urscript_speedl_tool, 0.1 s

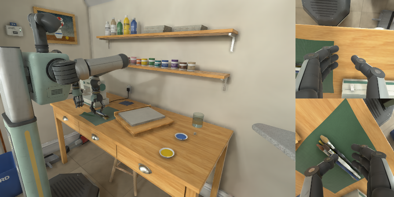R -394 482 1162, 1 100 0, -97 1 -23, 31, tips 0 -24 145, 23 24 147, 0 24 147, -23 23 146. L -600 472 1261, 0 100 -1, -76 0 65, 30, tips 0 25 145, 23 -23 147, 0 -23 147, -23 -23 146. Base. Camera 551, 1 30 95, 100 -3 0

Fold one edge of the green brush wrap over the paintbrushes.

speedl(in_tool([0.064, 0.009, -0.005, 0.01, 0.00, 0.68]), a=5) # right
rq_move(193) # right
set_thumb([0.000, -0.017, 0.001]) # right
set_index([0.000, 0.000, 0.000]) # right
set_middle([0.000, -0.010, 0.000]) # right
set_ring([0.000, 0.000, 0.000]) # right
speedl(in_tool([0.017, -0.066, 0.008, 0.00, 0.00, 0.00]), a=5) # left
rq_move(195) # left
set_thumb([0.000, 0.000, 0.000]) # left
set_index([0.000, 0.000, 0.000]) # left
set_middle([0.000, 0.000, 0.000]) # left
set_ring([0.000, 0.000, 0.000]) # left
set_base([0.000, 0.000, 0.00])
